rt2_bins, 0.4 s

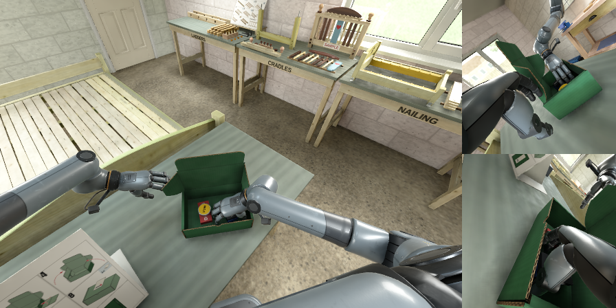R 417 -95 797, 5 1 -100, 19 98 2, 87, tips 16 -6 123, 28 99 125, 6 96 124, -17 98 121. L 532 140 905, 6 -43 -90, 9 90 -42, 59, tips 17 -9 124, 27 -83 124, 6 -85 125, -16 -86 121. Base. Head -15 48. Camera 122 -18 1505, 65 -17 -74, -26 -97 0

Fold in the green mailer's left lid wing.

0 128 128 128 128 128 128 26 129 130 128 128 128 128 128 129 128 128 128 128 89 91 136 144 142 140 94 128 128 128 128 127 128 128 128 128 128 128 128 128 128 128 128 128
